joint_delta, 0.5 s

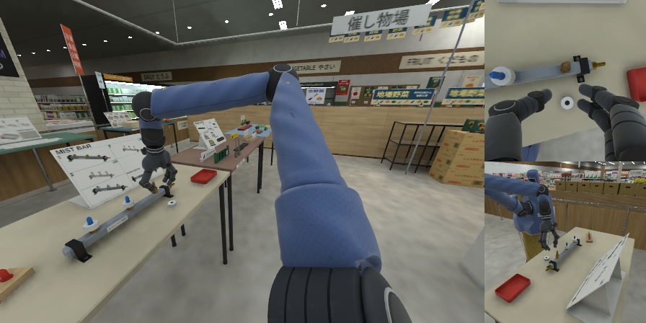R joints 144 48 -136 111 -71 12 -127, 766 -409 115, 30 -10 -95, 2 -99 12, 47, tips 0 -36 177, 15 33 178, -15 34 178. Torso joints 460. Camera 106 -83 466, 52 -78 -35, -83 -56 0

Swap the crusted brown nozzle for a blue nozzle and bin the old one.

R509510534560511334432501t500500500i500500500m500500500
